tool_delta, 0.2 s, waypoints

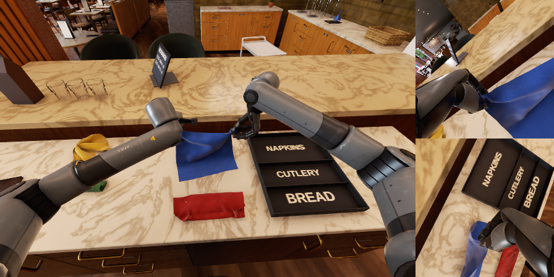R 114 462 492, -70 71 12, 69 71 -14, 0, tips 14 42 124, 24 48 124, 6 51 126, -13 48 121. L -117 470 485, 0 100 4, 6 4 -100, 0, tips 16 -41 124, 24 -52 125, 6 -49 126, -13 -48 121. Base. Head -3 46. Camera 644, 0 72 70, 100 0 0

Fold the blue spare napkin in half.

R527515525500500500500t506529486i498483492m500488494r500500500 L499474531497500500500t505471486i498519491m500510494r500500500 B500500500 E501501
